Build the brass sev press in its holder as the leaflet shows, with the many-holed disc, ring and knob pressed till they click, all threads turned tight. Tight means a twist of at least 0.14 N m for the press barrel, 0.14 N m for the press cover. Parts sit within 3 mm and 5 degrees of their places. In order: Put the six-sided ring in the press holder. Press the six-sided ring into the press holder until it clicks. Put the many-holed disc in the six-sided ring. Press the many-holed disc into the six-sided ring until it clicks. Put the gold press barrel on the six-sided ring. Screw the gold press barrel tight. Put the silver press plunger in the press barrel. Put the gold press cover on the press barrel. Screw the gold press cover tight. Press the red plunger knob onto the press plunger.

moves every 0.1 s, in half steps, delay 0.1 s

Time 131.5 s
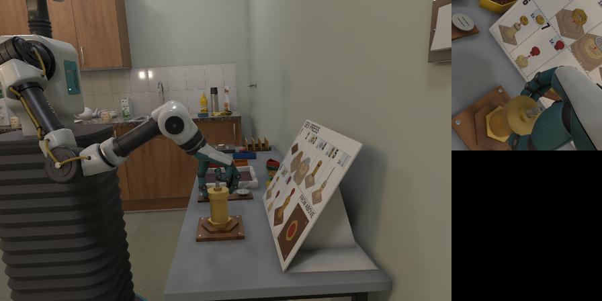C512 R490565444499600500592501538051t515513624i524579625m507580625r491540559l479539553e394543448

R497498500497610500500r499501499l500501499
R497498500499612501500
R499498501497610503500
R499498501497610503500t502518497r500501499l500501499
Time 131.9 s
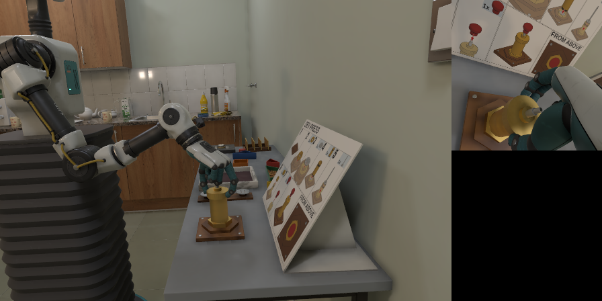C512 R490565444500600502586501450051t515513624i524579625m507579625r490542557l479541552e395546468

R496498501499610501500
R496498501499612501500
R497498503499610501500
R497496503499580501500
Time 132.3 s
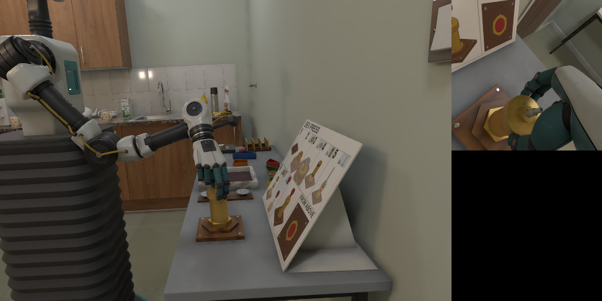C512 R490565444500600501521501402051t515513624i524579625m507579625r490542556l478542551e407537478

R496496501499538501500
hold
hold
R494496503500502500500t505519498i499492499m499490498r500501500
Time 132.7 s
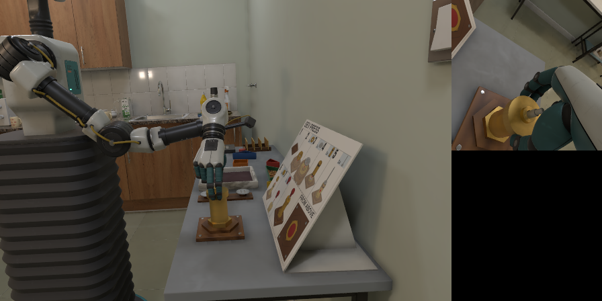C512 R490565444500600500485500401051t513513624i524578625m507580625r490542556l478542551e414531478

R496496501500510500500
R497496503500518500500
R499496501500514500500t506519498i498492499
hold
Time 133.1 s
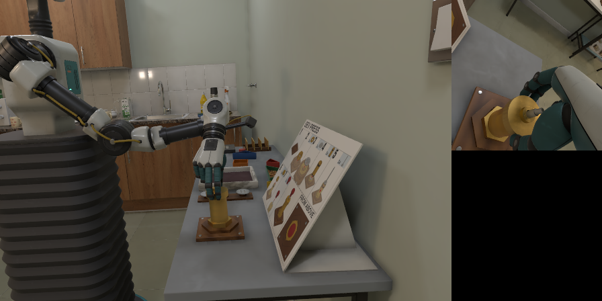C512 R489565444500600500480500402051t513513624i525578625m507580625r490543556l478542551e416530478

hold
R497496503500512500500
R497496503500520500500t507518497
R497496503500514500500
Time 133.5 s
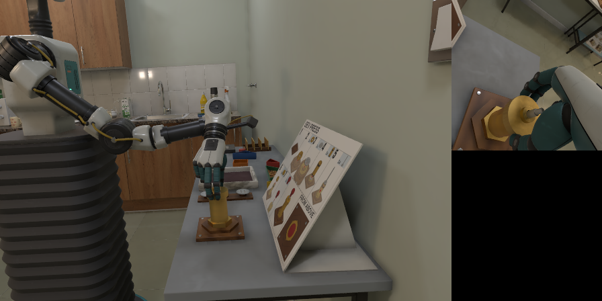C512 R489565444500600500473500404051t514513624i524578625m507580625r490543556l478542551e417528478

hold
hold
hold
hold
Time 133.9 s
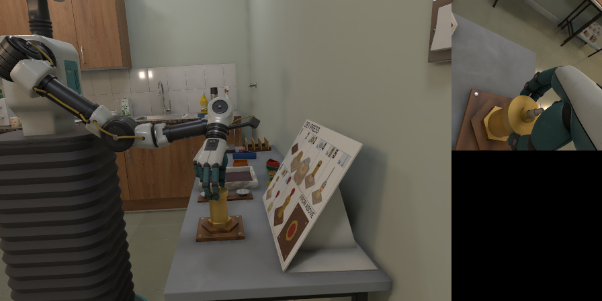C512 R489565444500600500468500405051t515513624i524578625m507580625r490543556l478542551e418527478

R499496501500512500500
R497496500500520500500
R496496501500514500500
hold
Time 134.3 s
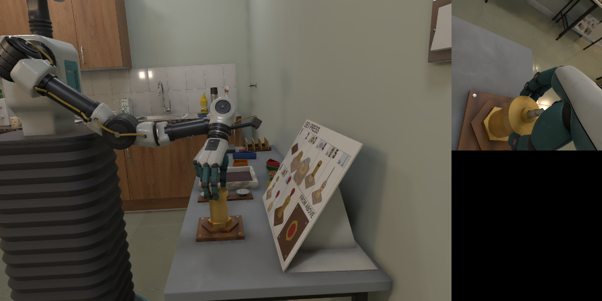C512 R489565444500600500461500408051t515513624i524578625m507580625r490543556l478542551e420525477

hold
R497496503500504500500t503509500i499496500m499495499
Rt499500500i500499500m500499500
Rt500498500i500502500m500502500
Rt500496500i500504500m500504500
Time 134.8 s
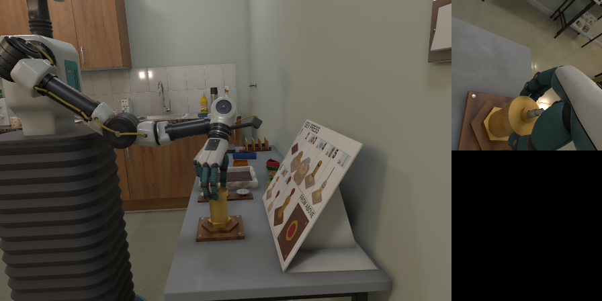C512 R489565444500600500459500409052t515512624i524578625m507580625r490543556l478542551e420525477

R497498503500496500500t501496500i500507500m500506500r500499502l500499501
R499498501500490500500t500496500i499506500m500504500r500500504l501497503
R497498500499490499500t500499500i499503500r500499504l500499504
R497496500499496499500m499500500r500497504l500499503
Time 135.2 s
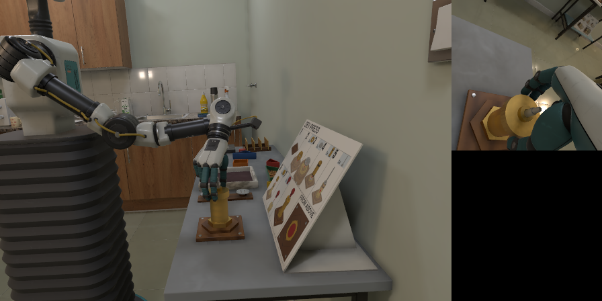C512 R489565444500600501462500407062t515508624i524585625m507586626r490542558l478541552e420526477

R497496503r500497504l500501504
Rr500498504l501499505
Rt500507500i500494500m500494500r500500504
Rt500513500i500488500m500488500
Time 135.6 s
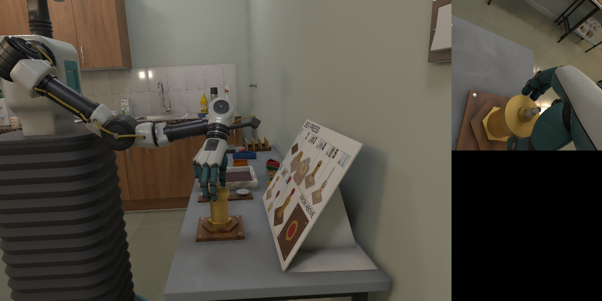C512 R489565444500600500464500407063t515508624i524586625m506586626r490539563l478540557e419526478

Ri500488500m500488500
Rt500501500i500499500m500499500
Rt501515498i499495499m500496498r500501499l500500499
Rt502530494i498489498m500490496r500500497l500500497
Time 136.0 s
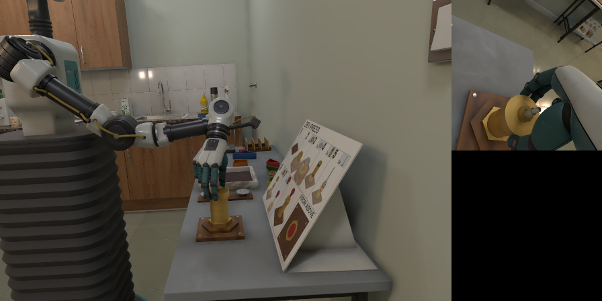C512 R489565444500600500464500407053t515511625i524579626m506578626r490540566l479539559e419526478

Rt503539490i498482497m500484495
R499496501500496500500t503537490r500500497
R499496501500492500500t503538489i498479496m500481495r500500497l501501498
Rl501501498
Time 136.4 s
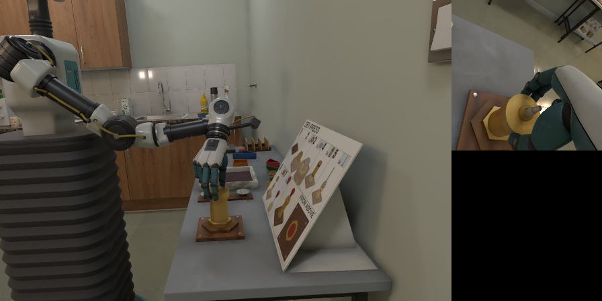C512 R489565444500600500465500406050t515514624i524579625m506579625r490540563l479539557e419527478

Rr500500497l501501498
Rr500500497l500500498
hold
Rr499501498l500500498
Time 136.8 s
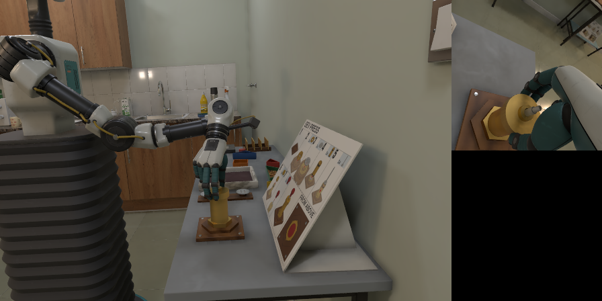C512 R489565444500600500467500406050t515514624i524579625m506579625r491540559l479540554e418527478

hold
R497496500
Rr500501499l500501499
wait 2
R497502500t504538489r500501499l500501499
R497506500
R496512501
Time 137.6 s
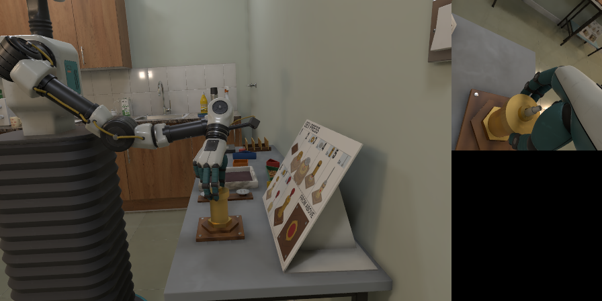C512 R489565444500600500467500406050t515514624i524579625m506578625r490542556l478542551e418527478

R497516503
R497520503
R497524503
R497524503
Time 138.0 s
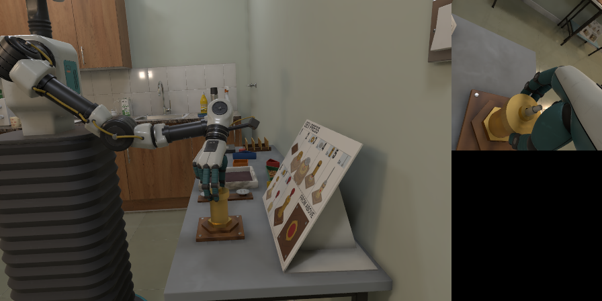C512 R489566444501600500467500406050t515514624i524579625m506578625r490542556l478542551e418527478

hold
hold
R496506501
R496494501
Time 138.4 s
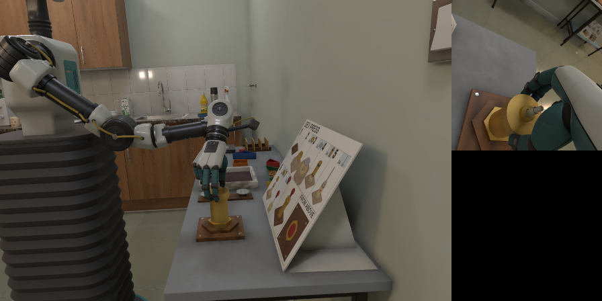C512 R489566444501600499467500406050t515513624i524578625m506577625r490542556l478542551e418527478

R499486501
R499480501
R496480501
hold
